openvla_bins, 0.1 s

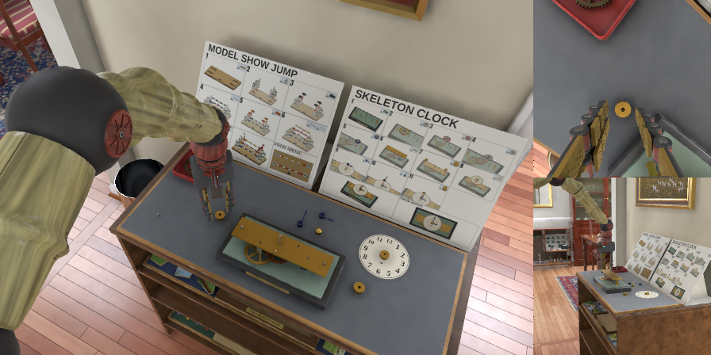R -120 74 1020, -1 63 78, 97 -19 16, 39. Base. Camera 895, 1 -64 -77

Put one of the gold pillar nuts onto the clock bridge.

128 131 132 128 128 128 75 128 128 128
